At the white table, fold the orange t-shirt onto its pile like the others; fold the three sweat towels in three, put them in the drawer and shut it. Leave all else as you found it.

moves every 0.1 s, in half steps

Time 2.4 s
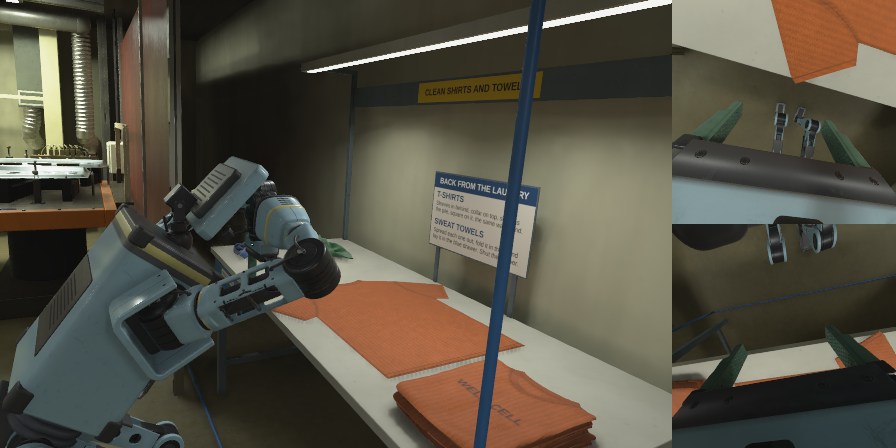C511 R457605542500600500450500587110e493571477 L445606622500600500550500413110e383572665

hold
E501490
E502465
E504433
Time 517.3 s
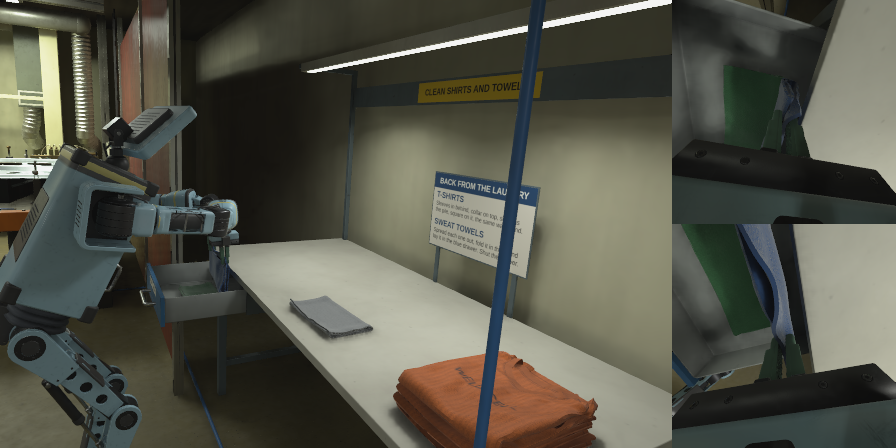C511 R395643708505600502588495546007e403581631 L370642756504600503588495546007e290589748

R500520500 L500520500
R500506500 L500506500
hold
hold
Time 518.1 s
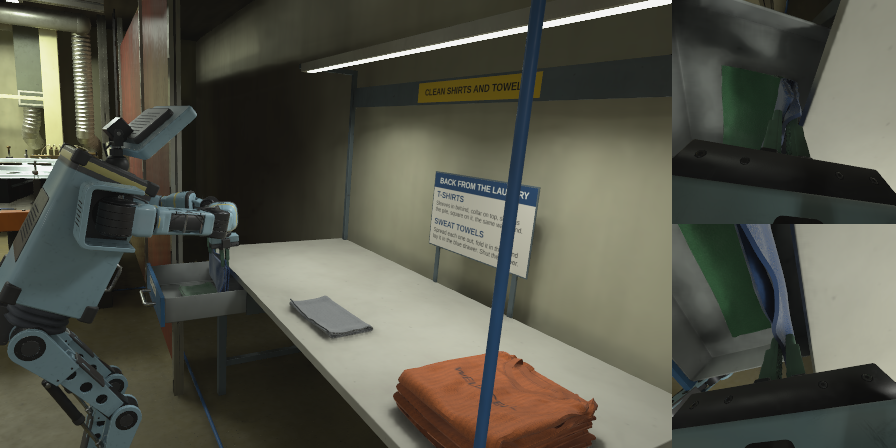C511 R396645708505600502588495546007e403583631 L370644756504600503588495546007e290590748

hold
hold
hold
hold
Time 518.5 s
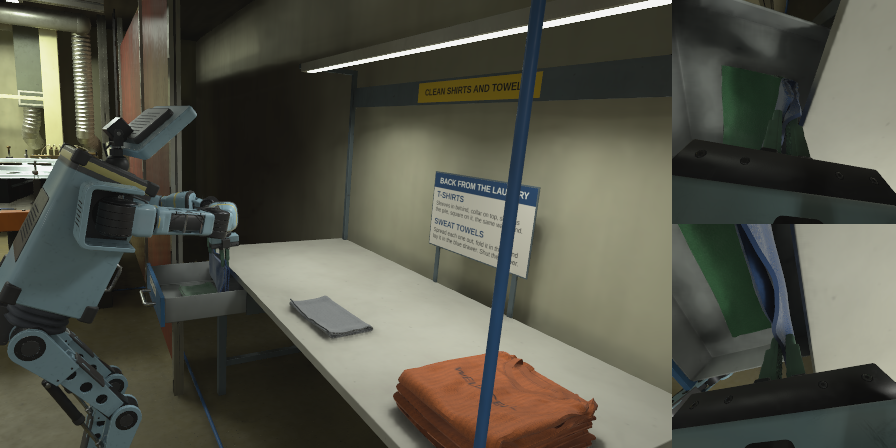C511 R396645708505600502588495546007e403583631 L370644756504600503588495546007e290590748

hold
hold
R504510501500496500500 L496510496500496500500
R506520502500492500500 L491520495500492500500
R503528503500490500500 L488526492500492500500
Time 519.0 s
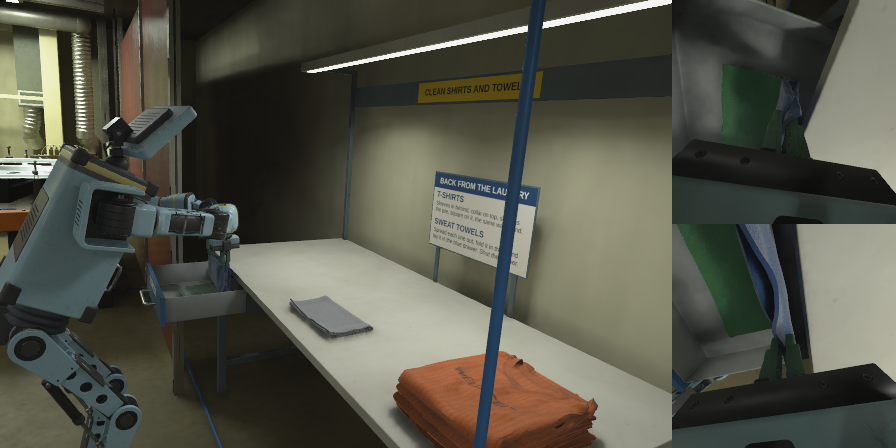C511 R396647708505600503587494549007e402584631 L369646756504600503587495549007e289591748

R499530501500492500500 L488526492499492499500
R491532495501494499500 L484530491500494497500
R482534490 L482532490
R478536486501500499500 L479532487501500499500
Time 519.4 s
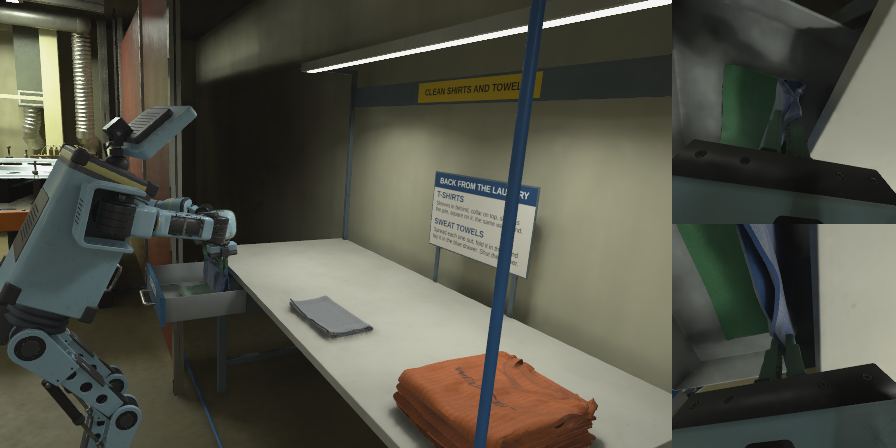C511 R394655707506600503585493552007e402587630 L365653754506600503585493552007e285593747

R478534486 L479532487501500499500
R475534486503502497500 L477534487503502497500
R472532483 L475534486
R471532482501502499500 L474532485500502497500
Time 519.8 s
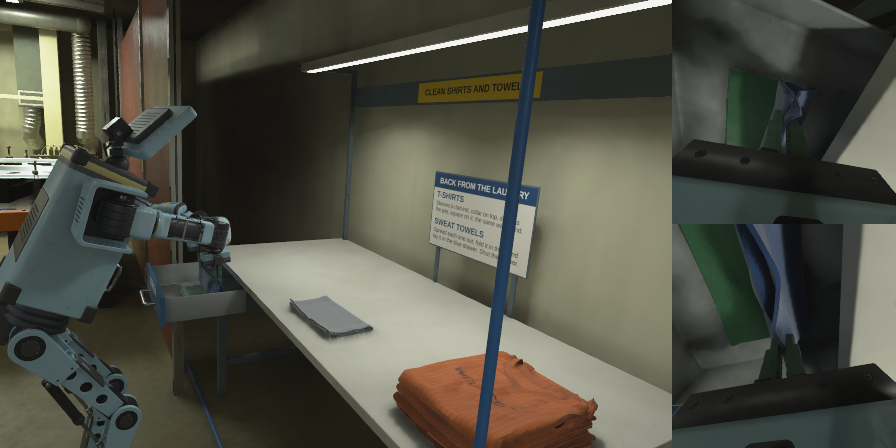C511 R388662703508600505585491551007e403592628 L360661751507600505585491551007e279595747

R469532481501502499500 L475532483501502496500
R469530483501502496500 L474532485501504496500
R469530483502502494500 L474530485501504496500
R469530483502502494500 L475530483502502494500
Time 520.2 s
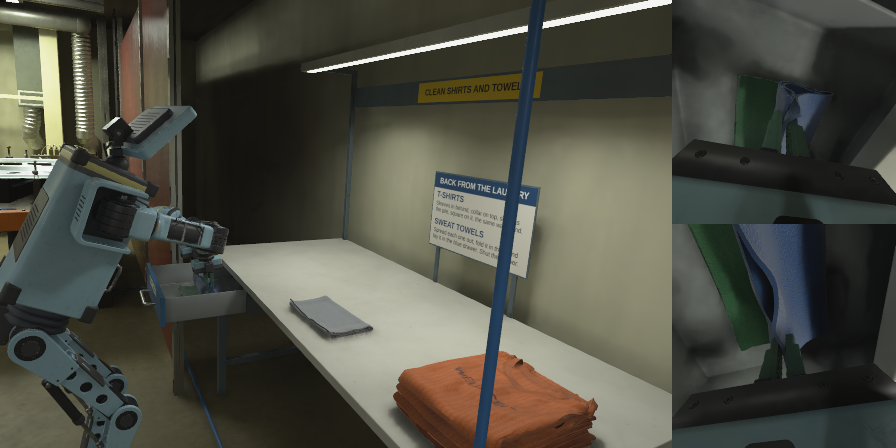C511 R381669700511599506586487549007e402595627 L354667748511599506586488549007e273596746

R471528482504502496500 L475530483502502494500
R471524482504502496500 L474526485502504494500
R471522482502504494500 L474522485502504494500
R472518483502504494500 L475520483502502494500
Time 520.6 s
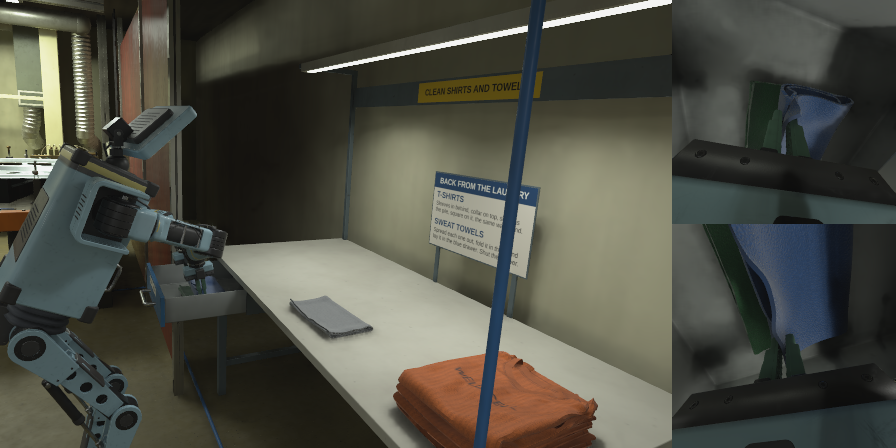C511 R375674696515599508587483547007e401599626 L349673744515599508587483547007e266596745

R474516485502502494500 L478518486504502496500
R478514486502502494500 L479514487503502497500
R479512487 L481512488501502496500
R487506494501500499500 L488506492
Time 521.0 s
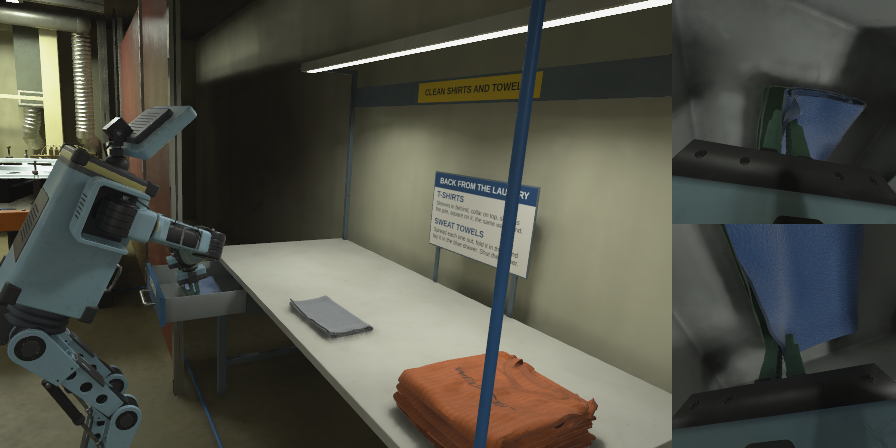C511 R370677693518598509587480546007e400601626 L344676742518598509587480546007e262596744

R496502499501500499500
R500500500
hold
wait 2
R499502499 L499502499
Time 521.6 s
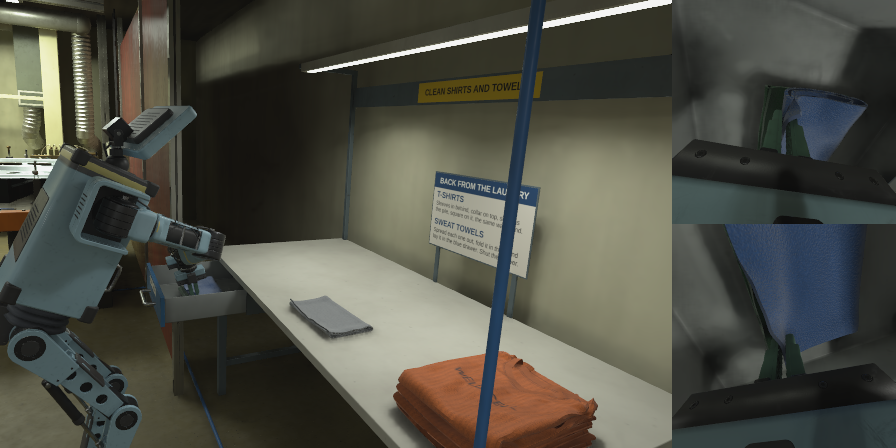C511 R370677693518598510587479546007e400601626 L344676742518598509587479546007e261596744

R497504497 L496504499
R496506499 L494506498
R496506499500500500508 L497506497500500500508
R494504498499500501500 L496504496499500501500
